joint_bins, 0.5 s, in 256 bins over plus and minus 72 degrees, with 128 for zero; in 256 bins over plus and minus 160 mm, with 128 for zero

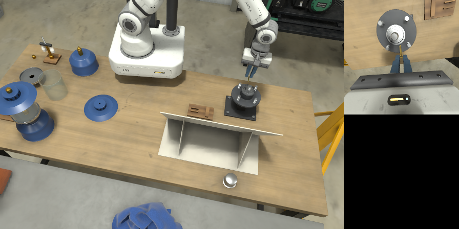R joints -75 33 104 0 44 -93, 197 512 175, 0 0 -100, -20 -98 0, 9. Torso joints 614. Base. Camera 988 190 989, -56 0 -83, -6 100 4

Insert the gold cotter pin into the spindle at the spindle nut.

129 130 126 128 128 127 0 128 128 128 128
